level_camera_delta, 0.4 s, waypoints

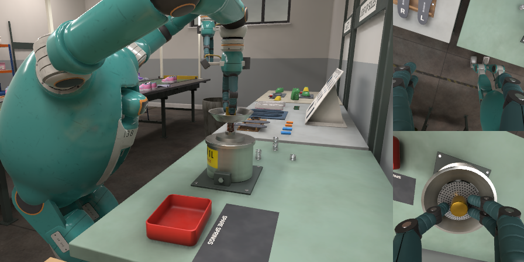R 92 133 799, 0 100 0, 1 0 100, 29, tips 0 -24 145, 12 22 147, -12 23 147. L 45 11 1243, 0 100 0, -11 0 -99, 126, tips 0 75 145, 12 -74 147, -12 -74 147. Base. Camera 333, 0 24 97, 100 1 0

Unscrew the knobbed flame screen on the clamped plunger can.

R498499501499606500501t500500500i500500500m500500500 L500500500
